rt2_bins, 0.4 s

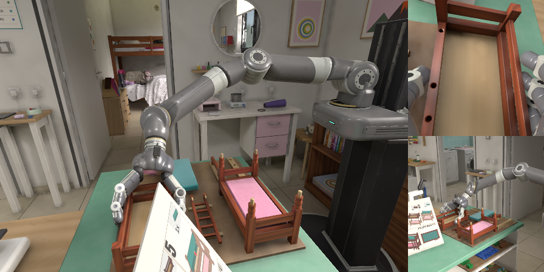R 774 400 61, 1 76 -65, 97 15 18, 119, tips 0 -74 176, 30 67 178, 0 68 178, -30 68 178. Base. Camera 639 842 438, -1 -93 -36, -100 2 -2

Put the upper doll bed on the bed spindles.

0 128 128 128 128 128 128 83 128 143 129 128 120 129 128 121 129 128 115 129 128 128 128
